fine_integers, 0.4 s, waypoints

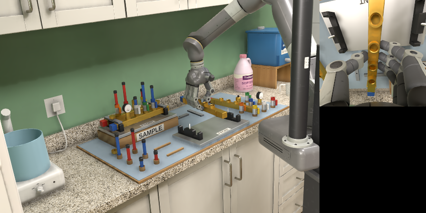R 509 246 1011, 2 -7 -100, -24 97 -7, 20, tips 0 -21 174, 30 22 178, 0 22 178, -30 22 178. Camera -887 789 1502, 92 -23 -31, -27 -96 -9
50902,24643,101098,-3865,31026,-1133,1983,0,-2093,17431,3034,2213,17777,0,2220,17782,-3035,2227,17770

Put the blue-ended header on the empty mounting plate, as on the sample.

48091,23665,101420,-12253,28680,-851,542,0,653,16077,3034,507,17165,0,535,17209,-3034,563,17118
